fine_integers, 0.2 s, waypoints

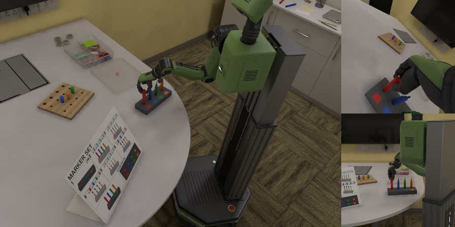R 428 -281 131, 1 -1 -100, 88 -47 2, 12, tips 15 33 125, 25 62 126, 6 58 126, -11 43 56. Base. Camera 636 999 1247, -20 -68 -70, -98 20 8
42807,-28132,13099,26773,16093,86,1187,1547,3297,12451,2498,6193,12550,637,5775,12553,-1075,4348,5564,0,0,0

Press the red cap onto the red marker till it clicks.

42804,-28148,13438,26697,16197,136,1628,1549,3060,12389,2492,6541,12492,635,6130,12497,-1077,4262,5569,-45,0,-2
